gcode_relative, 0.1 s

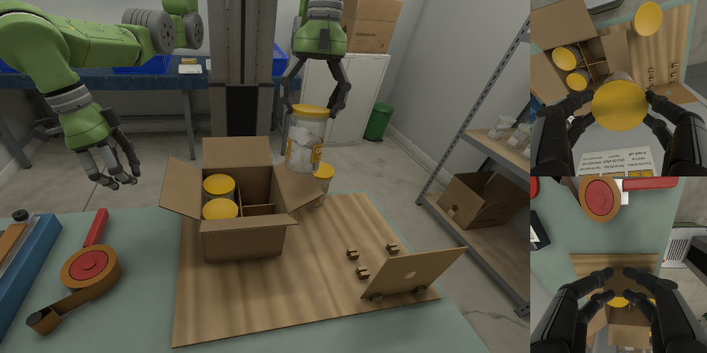R 558 -311 1027, 8 27 -96, -100 1 -8, 11, tips 19 -14 146, 18 14 147, -18 13 146, -18 -14 146. L 540 63 1162, 22 -6 -97, 26 97 0, 68, tips 19 43 146, 18 -41 146, -18 -41 146, -18 43 147. Base. Camera 997 -129 1365, -76 19 -62, 18 98 7

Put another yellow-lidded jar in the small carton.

T1 G91 G1 X0.0 Y0.0 Z0.0 A0.0 B0.0 C0.0 S11.9
T2 G91 G1 X7.8 Y-22.1 Z-4.6 A0.4 B2.7 C3.4 S53.2
